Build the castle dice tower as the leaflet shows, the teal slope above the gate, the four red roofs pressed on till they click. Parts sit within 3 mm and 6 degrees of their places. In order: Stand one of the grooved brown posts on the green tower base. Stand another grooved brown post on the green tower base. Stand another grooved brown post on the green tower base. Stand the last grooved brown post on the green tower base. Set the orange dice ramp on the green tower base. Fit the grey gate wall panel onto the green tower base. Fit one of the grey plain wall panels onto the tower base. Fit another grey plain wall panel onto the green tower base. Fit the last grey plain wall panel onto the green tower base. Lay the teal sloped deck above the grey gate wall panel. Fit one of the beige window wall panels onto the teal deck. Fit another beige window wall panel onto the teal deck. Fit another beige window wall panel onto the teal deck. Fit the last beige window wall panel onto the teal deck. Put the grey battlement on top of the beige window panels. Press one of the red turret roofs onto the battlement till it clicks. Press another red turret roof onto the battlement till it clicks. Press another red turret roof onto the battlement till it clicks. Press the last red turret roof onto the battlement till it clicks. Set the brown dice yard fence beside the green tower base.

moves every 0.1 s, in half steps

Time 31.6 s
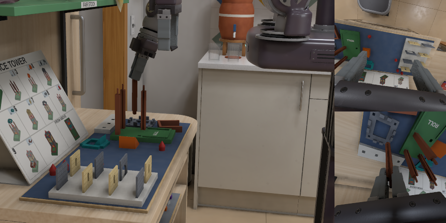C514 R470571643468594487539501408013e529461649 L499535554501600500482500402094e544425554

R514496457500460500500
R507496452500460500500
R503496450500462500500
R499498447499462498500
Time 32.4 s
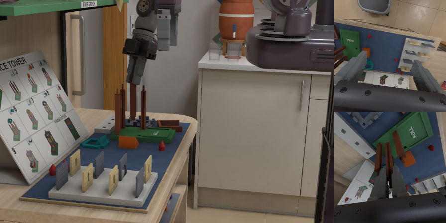C514 R471571621481594471585500447013e528465642 L498535554501600500482500402094e544425554

R508494447500462500500
R518494448500460500500
R522494450498462501500
R527496454498464501500
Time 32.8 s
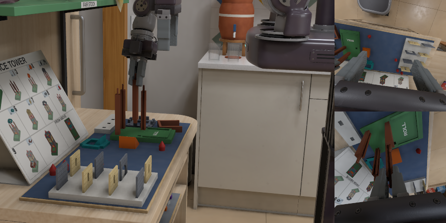C514 R474570610490594467596501472013e528466638 L498535554501600500482500402094e544425554

R524498463500468500500e493500481 Le498502501
R520504475500478500500
R512510484499488498500
R506508494499494498500
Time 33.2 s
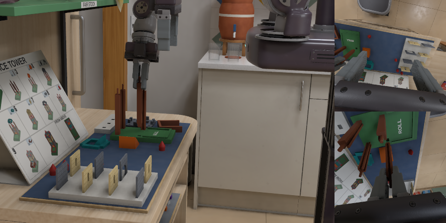C514 R477571604495594466599500486013e527466634 L498535554501600500482500402094e544425554

hold
R503500501
R503498501
hold
R503500501499500503500
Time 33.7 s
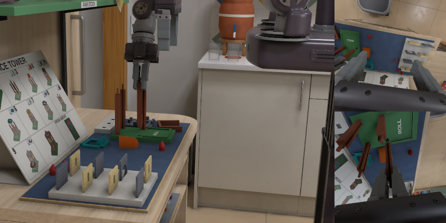C514 R477572604495594466599500487013e526467634 L498535554501600500482500402094e544425554

R502506499
R500508500
R500508500
R501508502
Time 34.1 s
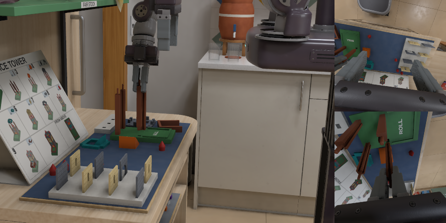C514 R477574604495594466599501487013e526468634 L498535554501600500482500402094e544425554

R503510501
R503510501
R503508501
R503508501
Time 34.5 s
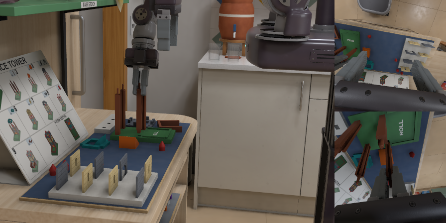C514 R477576604495594466599501487013e525470634 L498535554501600500482500402094e544425554

R503508501
R503510501
R501510502
R501508502
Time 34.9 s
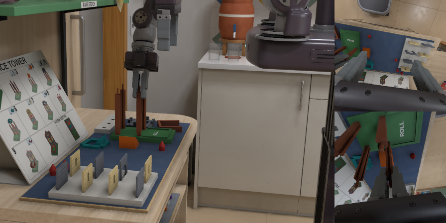C514 R477578604495594466599501487013e525472634 L498535554501600500482500402094e544425554

R503508501
R503508501499502503500
R501508502
R501504502
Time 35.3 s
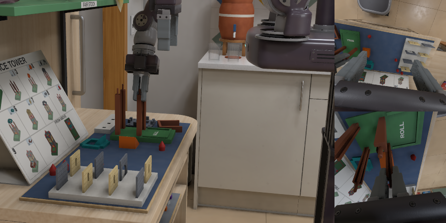C514 R477580604494594466599501486013e525473634 L498535554501600500482500402094e544425554

hold
hold
hold
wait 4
R498498501500500500519
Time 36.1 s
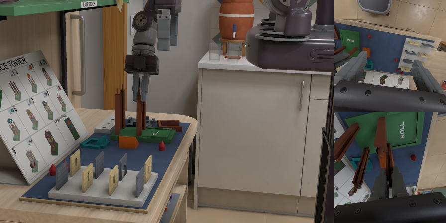C514 R477580604494594466599501486013e524473634 L498535554501600500482500402094e544425554

hold
R501498502
hold
hold
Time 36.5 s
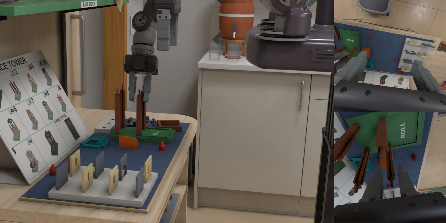C514 R477580604494594466599501486032e524474634 L498536554501600500482500402094e544425554

hold
hold
hold
hold
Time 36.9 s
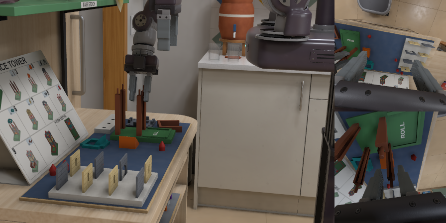C514 R477580604494594466599501486032e524474634 L498535554501600500482500402094e544425554

hold
R503482505 L500506507500506500500
R504466511 L495516512500514500500
R505452516 L489530520500522500500
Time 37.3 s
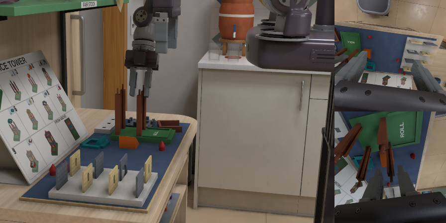C514 R477576606494594466599501486032e525471635 L497538555501600500475500403094e542426554

R506450518502502499500 L484538528500530500478
R507460519504506500500 L481546532500534500500
R509474527506512499500 L480550533501536502500
R517484548508518498500 L481550532501538502500
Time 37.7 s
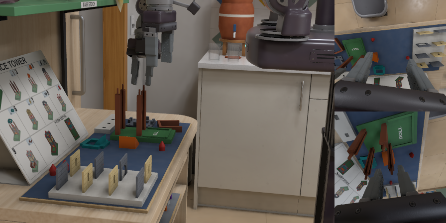C514 R478569611492595469598501480032e529464637 L493548562501600500452501412072e532431557

R523486572510524497500 L482550533499538503500
R530490591512528497500 L481548534499538503500
R533492604515530494500 L481548534501538502500
R535494607515532494500 L481550534501538502500
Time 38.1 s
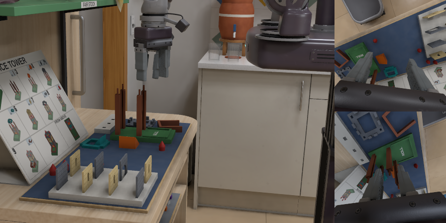C514 R484567630490597479592501461032e533457643 L489559569501600499430500428072e522439562

R535494607515532494500 L478550534501538502500
R535494604514532492500 L479550531501538502500
R535492604513532490500 L480550533501538502500
R535492604515532489500 L480550533501538502500
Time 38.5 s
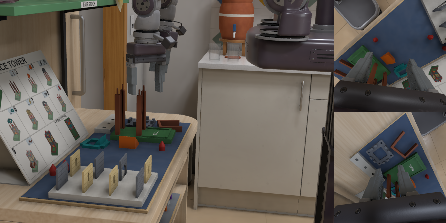C514 R491566652492599490580501441032e536453652 L484570575501600500413500450072e513448567

R536492606515532489500 L480550533501538502500
R535494600513530490500 L480548533501538502500
R532494590511526491500 L480548533501538502500
R525496567509520492500 L479548531501538502500
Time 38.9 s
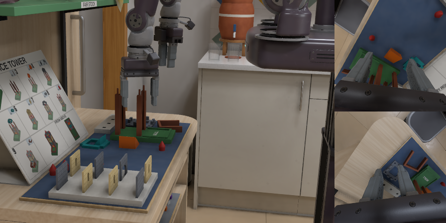C514 R497565672497600498567501426032e538451660 L479581582501600500403501476072e507458573

R517496545506514494500 L479550531501538502500
R509496523 L479550531501538502500
L479550531501536502500
R502498499502500499500 L480550530501534502500
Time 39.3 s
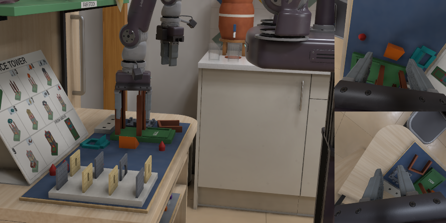C514 R498564676498600500564501423032e539451662 L475590588500600500400500500072e502469578

L483548526500532500500
L489544518500524500500
L494536510501514502500
L498520504
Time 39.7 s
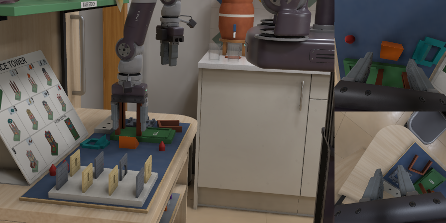C514 R498564676499600501564501423032e539451662 L472600593501600500402501518072e499479582

hold
hold
hold
hold
R503500498 L503498498
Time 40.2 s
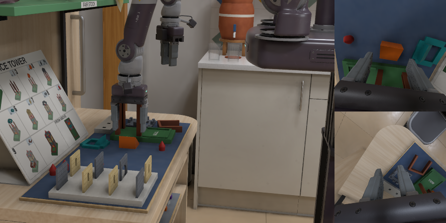C514 R498564676499600501564501423032e539451662 L472601593500600500402500518072e499479582

L503496498
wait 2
R501498497
hold
L501504497
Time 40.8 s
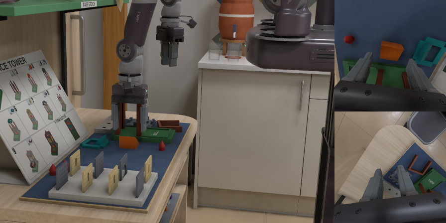C514 R499564676499600501564501423032e539451662 L472600592500600500402500517072e499479582

L502514496
L502526496
L501534497
L501534497499500498500
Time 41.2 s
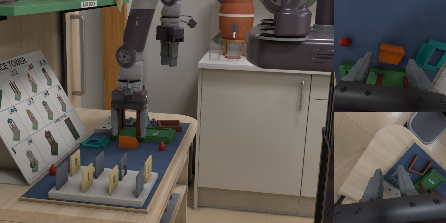C514 R498564676499600501564501423032e539451662 L472605592500600500402500517072e498484582

L501526497
L502514499
L502504499
hold
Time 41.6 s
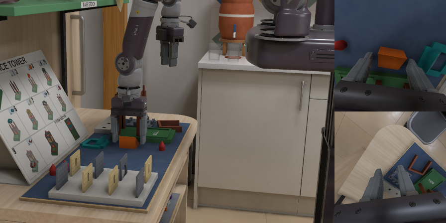C514 R498564676499600501564501423032e539451662 L472609592501600499402501517072e497487582

hold
L502498499501500502460
L502498499501500502460
L502498499500500500476
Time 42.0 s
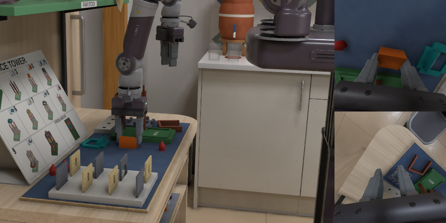C514 R498564676499600501564501423032e539451662 L472609592501600500402501517047e497487582

hold
hold
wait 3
L502480499500502500500
L503462498500506500500
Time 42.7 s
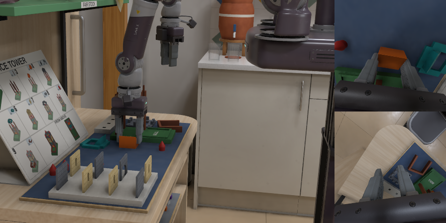C514 R498565676499600501564501423032e539451662 L472608592501600500402501518047e497486582

L503446498500516500500
L506440494500526500500
L506434494500534500500
L506438494500536500500
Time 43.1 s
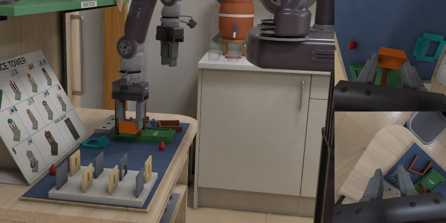C514 R499564676499600501564501423032e539451662 L473596591500600500406500534047e500475580

L506438494500538500500
L506438494499538498500
L506438494499538498500
L506438494500538500500
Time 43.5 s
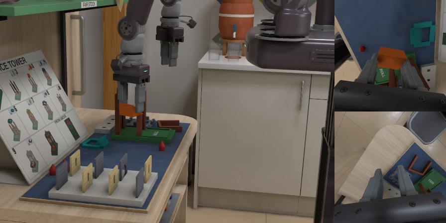C514 R498564676499600501564501423032e539451662 L474585590500600500417501556047e504464578

L507442496500538500500
L506444499499538498500
L505446504499538498500
L502452508500538500500
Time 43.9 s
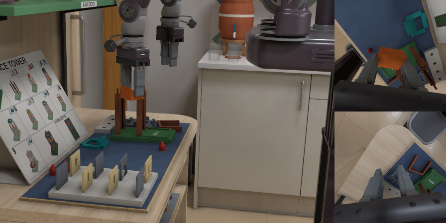C514 R499564676499600501564501423032e539451662 L474572590501600500438501579047e509455577

L499458514500538500500
L500464521500540500500
L497472530500540500500
L496480537500538500500
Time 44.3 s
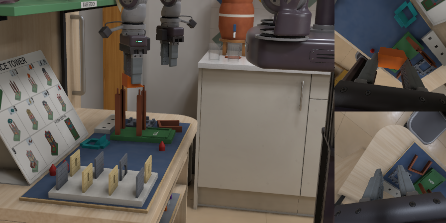C514 R498564676499600501564501423032e539451662 L474565595500600499463501593047e513451578

L494490545500538500500
L494496550500538500500
L494500552502538499500
L495502551502536499500
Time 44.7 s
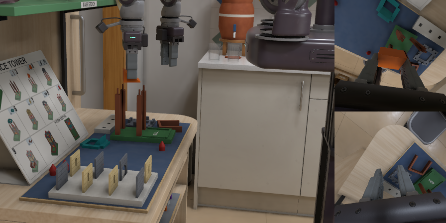C514 R498564676499600501564501423032e539451662 L472564605501600499490501599047e513454584

L495508547501534502500
L497514539501530502500
L500520528501522502500
L500522516502514499500
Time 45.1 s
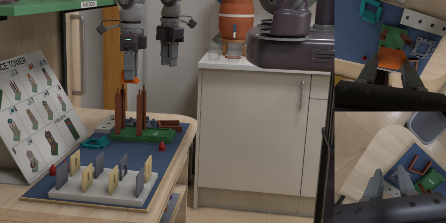C514 R499564676499600501564501423032e539451662 L471566613501600499510501599047e512458589

L501514506
hold
L502498499501500502500
hold
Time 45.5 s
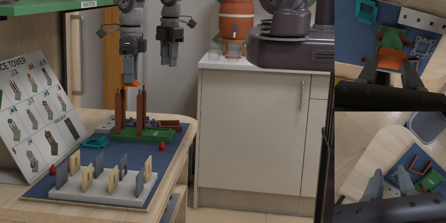C514 R498565676499600501564501423032e539451662 L471569614501600499514500599047e511460590

hold
L503510498
R502498499 L502528499
L501546497
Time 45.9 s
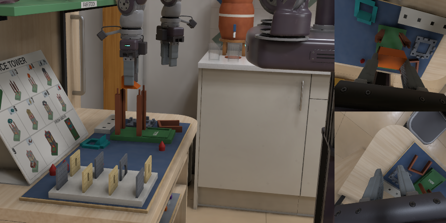C514 R499564676499600501564501423032e539451662 L471571614501600499514501599047e510462590

L501560497501500502500
L501568497
L502568499
L502568499
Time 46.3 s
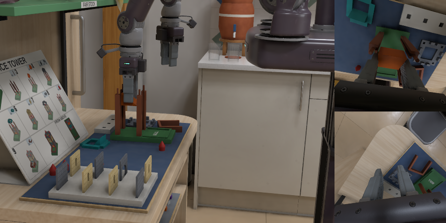C514 R498564676499600501564501423032e539451662 L471583614501600499514500599047e507472592

L502564499
L502552499
L502536496
L502518496
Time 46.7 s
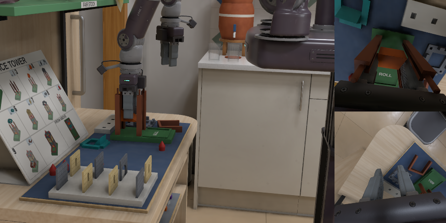C514 R498564676499600501564501423032e539451662 L471597614500600500514500599047e504481594

hold
hold
L502498499
L502502499
L502506499
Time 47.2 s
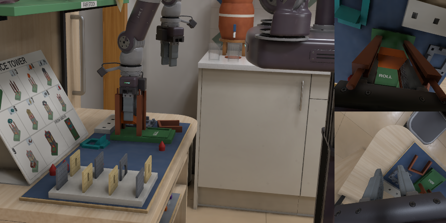C514 R499564676499600501564501423032e539451662 L471597614500600500514500599047e504482594

L503508498
L503508498
L502508499
L502510499
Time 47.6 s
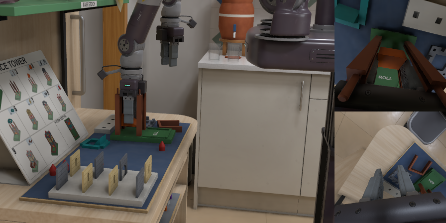C514 R499564676499600501564501423032e539451662 L471600614500600500514500599047e504483594

L502510499
L502510499
L502508499
L502508499
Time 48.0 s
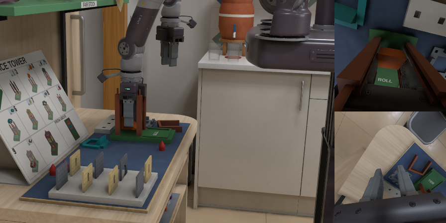C514 R499564676499600501564501423032e539451662 L471602614500600500514500599047e503486595

L501510497
L501510497
L503510498
L502508499
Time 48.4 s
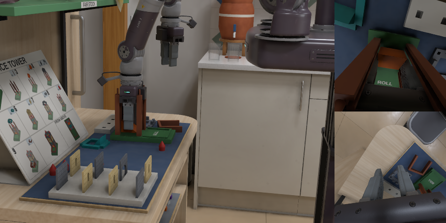C514 R499564676499600501564501423032e539451662 L471605614500600500514500599047e503488595

L502504499
hold
hold
L502498499500498500510
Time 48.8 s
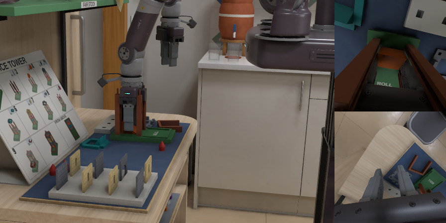C514 R499564676499600501564501423032e539451662 L472605614500600500514500599047e503489595

hold
L501498497500500500500
hold
hold
hold
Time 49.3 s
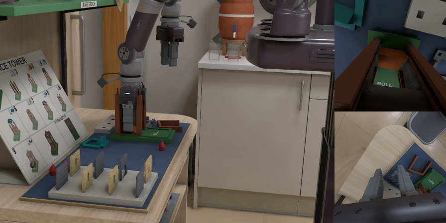C514 R499564676499600501564501423032e539451662 L471605614500600500514500599057e503489595

L503484498
L503470498
L502458499
L502454499
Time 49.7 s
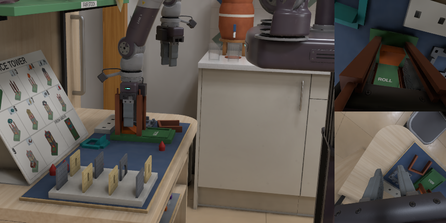C514 R499564676499600501564501423032e539451662 L472600614500600500514500599057e504484594

L502442499
L502426499
L502408499
L502398499
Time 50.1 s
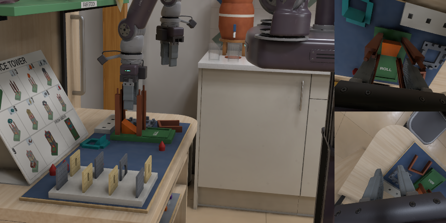C514 R498565676499600501564501423032e539451662 L471588614500600500514500599057e507472592

L502408496
L504428491499496498500
L502460476499488498500
L502486460499480498466
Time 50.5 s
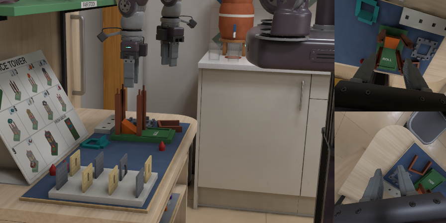C514 R499564676499600501564501423032e539451662 L472571613500600500510500600057e511461589

L502506441500472500500
L503512426500466500500
L504516416500462500500
L504514416500460500500
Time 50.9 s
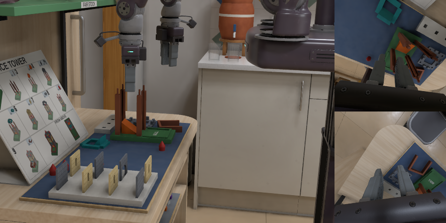C514 R498564676499600501564501423032e539451662 L472573599500600500487500599023e509459581

L504514416500460500500
L504516416498462501500
L504516419498462501500
L504516419499460498500
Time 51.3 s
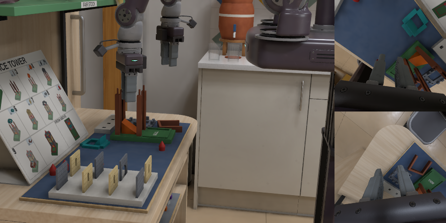C514 R499564676499600501564501423032e539451662 L472576584500600500463500593023e506459572

L503514417499460498500
L503514417498462501500
L505516418498462501500
L505516418498460501500
